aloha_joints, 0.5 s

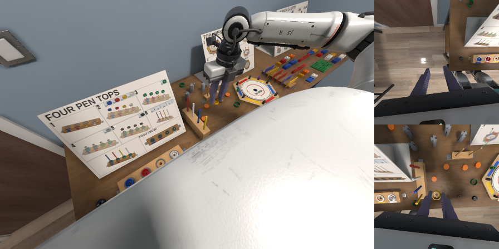R joints 102 77 -102 120 -88 88 -127, 372 -354 175, 0 0 -100, -20 -98 0, 29. L joints 122 83 -96 114 -76 111 -140, 340 411 309, 0 0 -100, 11 -99 0, 44. Torso joints 382. Base. Head -34 57. Camera 128 -40 558, 46 -31 -83, -57 -82 0
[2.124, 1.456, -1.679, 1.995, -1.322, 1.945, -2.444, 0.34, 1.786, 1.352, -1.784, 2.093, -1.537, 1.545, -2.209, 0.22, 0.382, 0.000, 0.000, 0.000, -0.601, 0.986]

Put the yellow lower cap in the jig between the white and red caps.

[2.123, 1.457, -1.680, 1.995, -1.323, 1.943, -2.445, 0.34, 1.789, 1.071, -1.762, 2.239, -1.488, 1.507, -1.928, 0.00, 0.383, 0.000, 0.000, 0.000, -0.599, 0.986]
